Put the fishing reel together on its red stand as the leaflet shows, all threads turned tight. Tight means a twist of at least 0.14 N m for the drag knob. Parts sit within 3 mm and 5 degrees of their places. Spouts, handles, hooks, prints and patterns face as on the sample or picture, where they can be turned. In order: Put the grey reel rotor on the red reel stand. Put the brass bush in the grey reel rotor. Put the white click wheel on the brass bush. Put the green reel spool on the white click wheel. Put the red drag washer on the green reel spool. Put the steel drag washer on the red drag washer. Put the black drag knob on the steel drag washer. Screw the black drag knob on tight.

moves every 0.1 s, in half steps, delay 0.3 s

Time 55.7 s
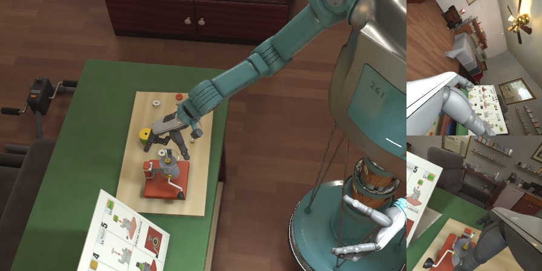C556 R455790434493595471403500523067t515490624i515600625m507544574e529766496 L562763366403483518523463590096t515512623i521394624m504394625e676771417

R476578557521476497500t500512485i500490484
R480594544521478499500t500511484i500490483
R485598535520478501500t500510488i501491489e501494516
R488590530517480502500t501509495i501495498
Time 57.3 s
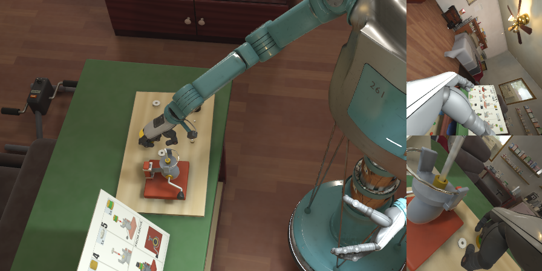C556 R446822457500600500401500489020t517522606i517570607m506543573e527762505 L562763366403483518523463590096t515512623i521394624m504394625e676770417

R500544500
R500532500i500501500
R500518500
hold
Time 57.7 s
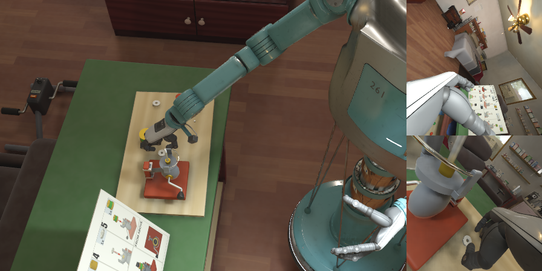C556 R446830457500600500401500489018t517523606i517570608m506544574e527764501 L562763366403483518523463590096t515512623i521394624m504394625e676770417

hold
hold
R500502500
hold
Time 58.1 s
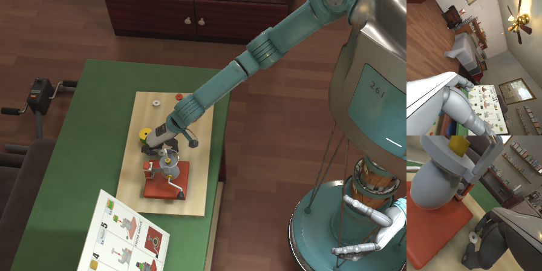C556 R446834457500600500401500489018t517524606i517570607m506543574e527764500 L562763366403483518523463590096t515512623i521394624m504394625e676770417

R500502500
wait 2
Rt501505500i501496500
hold
Ri500496500
Ri500496500
Ri500496501
Rt500501500i500496500
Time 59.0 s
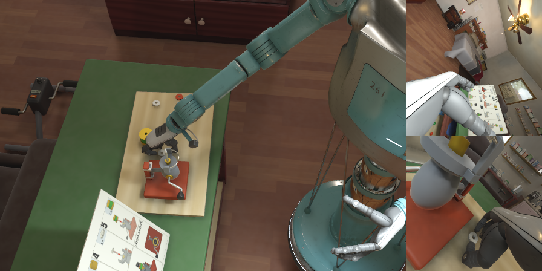C556 R446834457500600500401500489013t517527606i518567607m506543574e527764500 L562763366403483518523463590096t515512623i521394624m504394625e676770417

Rt500503500i501496500
Rt500501500i500499500
Rt500501499i500498499m500500499
Rt500502499i500497499m500500497
